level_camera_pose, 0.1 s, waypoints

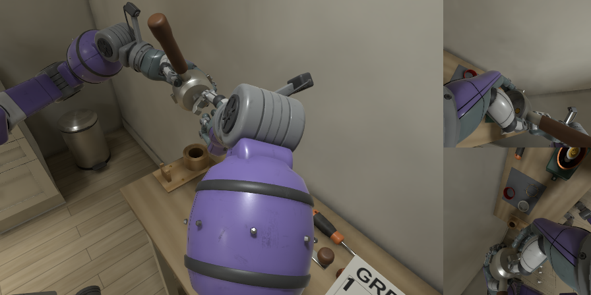R -23 280 424, -46 1 89, 12 99 5, 30, tips 15 24 124, 24 69 125, 6 70 125, -10 40 66. L -55 271 483, 44 0 -90, -79 -47 -39, 63, tips 15 -11 124, 21 -87 125, 4 -91 125, -13 -87 121. Base. Camera 646, 0 66 75, 100 1 0
R494570356454501589512599505030t500500500i500500500m500500500r500500500 L486568371544500410421453461063t500500500i500500500m500500500r500500500 B500500500

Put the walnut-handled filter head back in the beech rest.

R499570346454501589520598509030m499501500r500500499 L485572374538512408418459461048t506451484i499526496m501518498r502509500
